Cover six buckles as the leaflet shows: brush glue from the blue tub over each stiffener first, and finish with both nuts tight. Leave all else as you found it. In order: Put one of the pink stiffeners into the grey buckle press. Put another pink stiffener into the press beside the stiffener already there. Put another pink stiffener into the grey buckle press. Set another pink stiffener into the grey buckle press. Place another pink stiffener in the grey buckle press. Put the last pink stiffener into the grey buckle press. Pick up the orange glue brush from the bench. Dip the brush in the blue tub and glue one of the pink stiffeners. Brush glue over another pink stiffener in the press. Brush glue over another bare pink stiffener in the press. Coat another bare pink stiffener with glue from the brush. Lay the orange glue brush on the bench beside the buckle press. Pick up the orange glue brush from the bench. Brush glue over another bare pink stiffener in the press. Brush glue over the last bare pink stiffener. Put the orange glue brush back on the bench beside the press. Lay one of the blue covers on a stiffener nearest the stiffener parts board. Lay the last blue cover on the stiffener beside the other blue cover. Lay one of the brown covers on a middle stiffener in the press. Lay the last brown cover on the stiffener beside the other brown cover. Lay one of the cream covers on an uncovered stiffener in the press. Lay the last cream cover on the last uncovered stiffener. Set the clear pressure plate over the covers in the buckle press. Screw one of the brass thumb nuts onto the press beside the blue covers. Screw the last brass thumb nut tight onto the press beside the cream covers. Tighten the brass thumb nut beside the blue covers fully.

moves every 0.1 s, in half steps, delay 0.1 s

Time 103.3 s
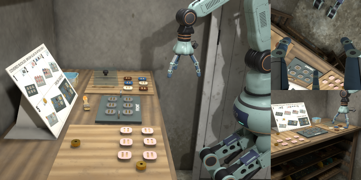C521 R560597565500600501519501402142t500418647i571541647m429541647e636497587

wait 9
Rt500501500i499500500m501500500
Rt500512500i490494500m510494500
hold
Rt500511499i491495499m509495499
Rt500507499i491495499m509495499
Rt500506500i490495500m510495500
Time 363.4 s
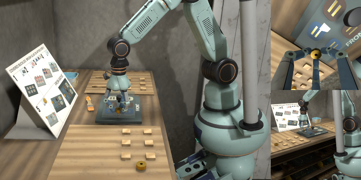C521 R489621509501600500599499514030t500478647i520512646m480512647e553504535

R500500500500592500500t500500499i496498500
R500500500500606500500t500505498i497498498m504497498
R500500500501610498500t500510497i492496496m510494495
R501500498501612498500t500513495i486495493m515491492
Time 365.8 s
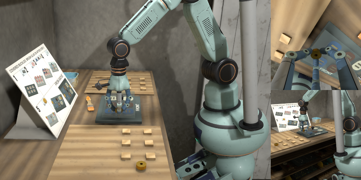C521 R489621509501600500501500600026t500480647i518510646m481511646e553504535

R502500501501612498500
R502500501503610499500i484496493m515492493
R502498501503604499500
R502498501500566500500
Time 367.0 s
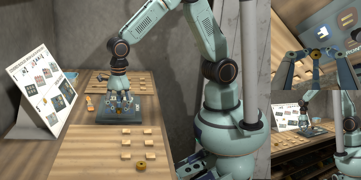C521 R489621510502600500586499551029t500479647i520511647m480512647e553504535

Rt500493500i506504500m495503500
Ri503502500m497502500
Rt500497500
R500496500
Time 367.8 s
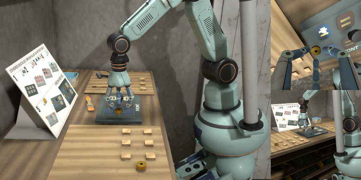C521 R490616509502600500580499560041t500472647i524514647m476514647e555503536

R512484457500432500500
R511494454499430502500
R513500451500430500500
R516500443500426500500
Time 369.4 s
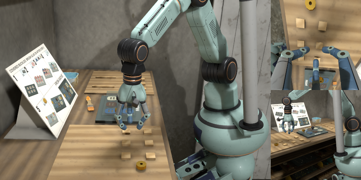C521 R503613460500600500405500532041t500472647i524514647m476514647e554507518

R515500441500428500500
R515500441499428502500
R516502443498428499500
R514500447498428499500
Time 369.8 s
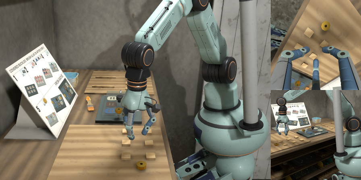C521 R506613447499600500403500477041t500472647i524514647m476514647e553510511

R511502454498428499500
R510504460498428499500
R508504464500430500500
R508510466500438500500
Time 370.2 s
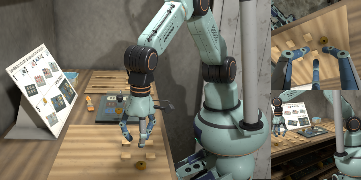C521 R509613437501600500428500430041t500472647i524514647m476514647e552514505

R509528462498464499500
R510544460
R507544472499498502500
R503536490
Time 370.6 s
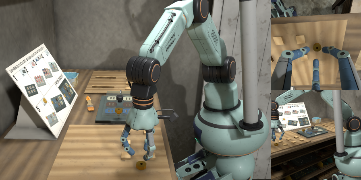C521 R511620429501600500446500416041t500472647i524514647m476514647e551519498

R502520501
hold
hold
hold
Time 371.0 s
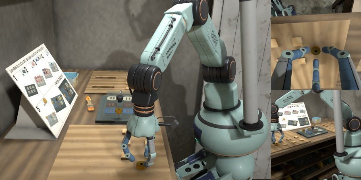C521 R511624429500600500446500416041t500472647i524514647m476514647e550521496

R497512501
R497524501501502498500
R498526499
R498520499
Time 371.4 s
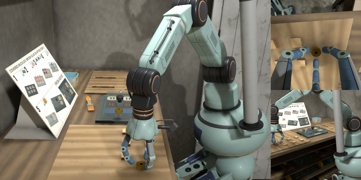C521 R511627429501600500446501416041t500472647i524514647m476514647e549522496

R500510500
R500504500
hold
hold
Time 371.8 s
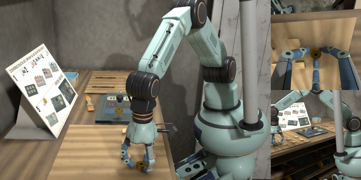C521 R511629429501600500446501416041t500472647i524514647m476514647e548523495

Rt500506500i496497500m505497500
hold
Rt500506500i496497500m505497500
Rt500506500i496497500m505497500
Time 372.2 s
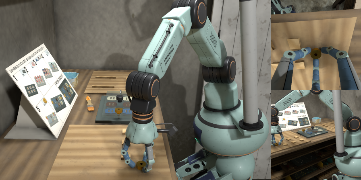C521 R510629429501600500446501416032t500477647i521512647m479512647e548523495

Rt500506500i496498500m505497500
Rt500502499i499500500m502499499
Rt500505497i494496497m507495496
Rt500509495i488493494m512492493
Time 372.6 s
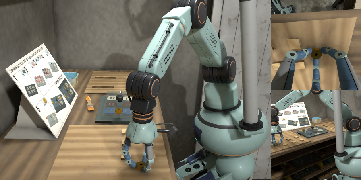C521 R511629429501600500446501416028t500479648i520512647m481512648e548523495

Rt500512494i485491492m515491492
Ri486492493m514491493
Rt500511495
hold
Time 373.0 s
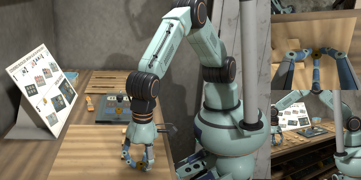C521 R511629429501600500446501416026t500480646i519511646m482511646e548523495

hold
R500476500500496500500
R501450503500492500500
R499426511498482499500
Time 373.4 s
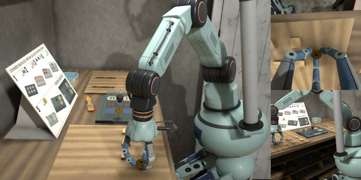C521 R510626429501600500447501415026t500480646i519511646m482511646e549523495

R498416523498472499500
R493434552500466500500
R488462581500460500500
R484486597500462500500
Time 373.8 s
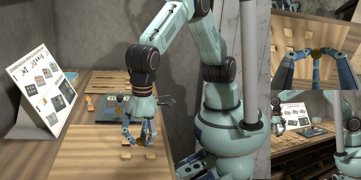C521 R509611437501600500467500406026t500480646i519511646m482511646e552515503

R484496603500466500500
R483500605500468500500i486493493
R483500605502466501500
R484500603502466501500
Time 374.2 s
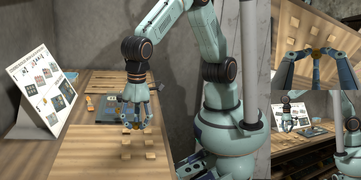C521 R506610460501600499493499400026t500480646i519511646m482511646e555507517

R484500603500468500500
R484500603500468500500
R484500603502468501500
R484500603502468501500
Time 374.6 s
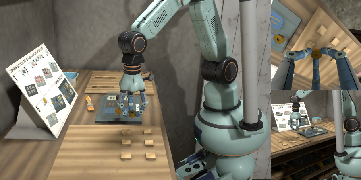C521 R502610483501600499518499402026t500480646i519511646m482511646e559502529

R482500602502466501500
R484500603502466501500
R484500603502468501500
R482500602502468501500
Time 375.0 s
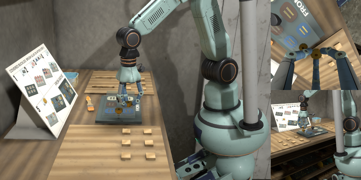C521 R498610506501600499542499409026t500480646i519511646m482511646e563499537

R482500602502466501500
R482500602502466501500
R483500605502468501500
R484500603502468501500
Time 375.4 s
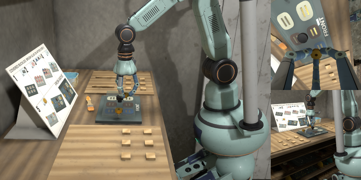C521 R495610529501600500563499423026t500480646i519511646m482511646e565498542

R484500603503466499500
R482500602503466499500
R481498600502468501500
R484500588502472501500
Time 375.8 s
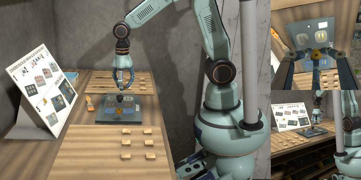C521 R491610551502600500580499440026t500480646i519511646m482511646e563499545

R487500574502476501500
R490500553502482501500
R493500537500488500500
R497500521
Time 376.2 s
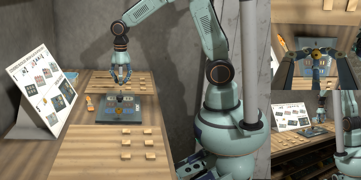C521 R489610566502600500589499454026t500480646i519511646m482511646e560500549

R499500506502498501500
hold
hold
R501514498
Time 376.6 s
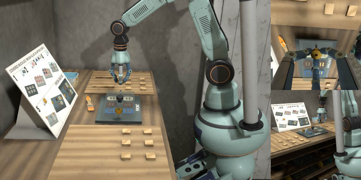C521 R489610567502600501590499456026t500480646i519511646m482511646e559500549

R501528498
R501532498
R501528498
R501522498
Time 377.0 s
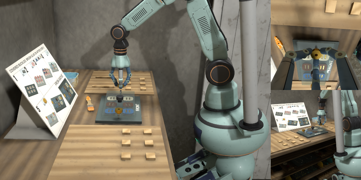C521 R489616567502600501590499456026t500480646i519511646m482511646e557501550

R502516501
R500514500
R500514500
R500508500
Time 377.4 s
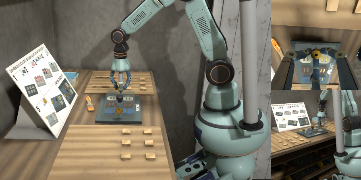C521 R489620567502600501590499456026t500480646i519511646m482511646e555502550

hold
hold
R500502500500506500500t500510496m514490492
R500500500500534500500
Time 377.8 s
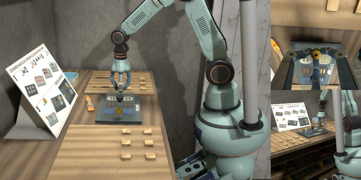C521 R489620567502600501589499455026t500480646i519511646m482511646e554503550

R500500500500566500500
R500502500502588501500
R500502500502600501500
R500500500500604500500
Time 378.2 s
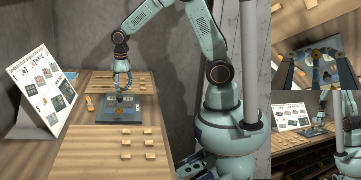C521 R489620567501600501555500417026t500480646i519510646m482511646e554503550

R500500500500606500500i486495494m513491493
R498502499502608501500
R499502497502608501500
R499500497500604500500
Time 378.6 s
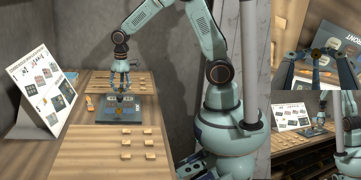C521 R489620567501600501478502402026t500479647i519510646m482511646e555503550

R498500499500606500500
R498502499502606501500
R498502499502606501500
R498502499502606501500
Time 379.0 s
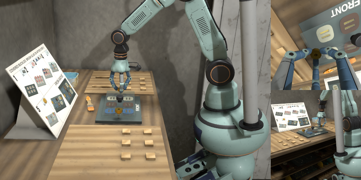C521 R489620567501600502415502447026t500479647i518510646m482510646e554503550

R498500499500606500500
R498500499499606502500
R498502499502606501500
R498502499502608501500
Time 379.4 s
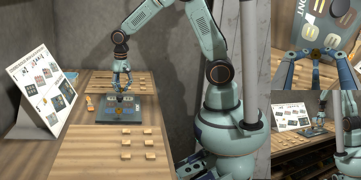C521 R489620567502600501403501524026t500479647i518510646m482510646e554503550

R498500499502608501500
R498500499502604501500
R498502499502606501500
R498502499502606501500
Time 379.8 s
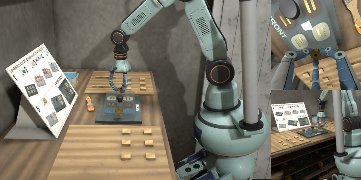C521 R489621567502600501450500587026t500479647i517511645m481510646e554503550

R498502499502606501500
R498500499502606501500i489493495
R499502502502606501500
R499502502502606501500
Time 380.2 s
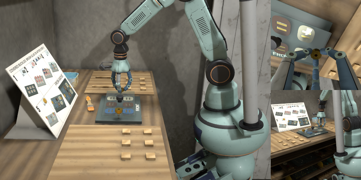C521 R489621567502600501527498596026t500480646i518511646m481511646e554503550

R498500499502606501500
R498500499502606501500
R500502500502606501500
R500502500502606501500
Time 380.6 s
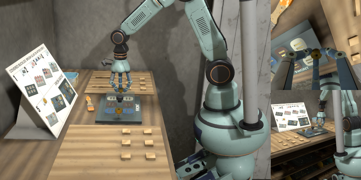C521 R489621567502600501588498548026t500480646i518511646m481511646e554503550

R500502500500600500500
R500502500500562500500
Ri487493494m514491493
R500502500500504500500
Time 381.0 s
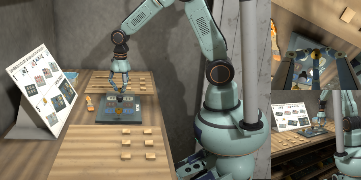C521 R489621567502600501600499492026t500480646i519511646m482511646e554503550

R500502500500500500500
Rt500508497i490495496m511493495
R500502500500496500500t500503499i496498499m504497499
R500502500500488500500t500499500i501500500m499500500
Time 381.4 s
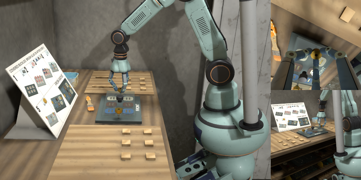C521 R489621567501600501600499492026t500480646i519511646m482511646e554503550

R500502500500450500500t500497500i503501500m497502500
R500502500498410499500t500496500i504502500m496502500
R500502500498390499500
R500500500498386499500m499501500
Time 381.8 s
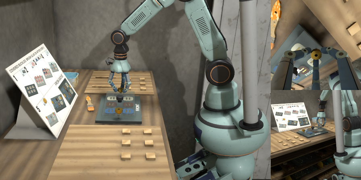C521 R489621567502600501593498537033t500476647i522512646m478513647e554503550

R500500500498388499500t500498500
R498500499497388501500m499500500
R500500500497388501500m499500500
R500500500500388500500
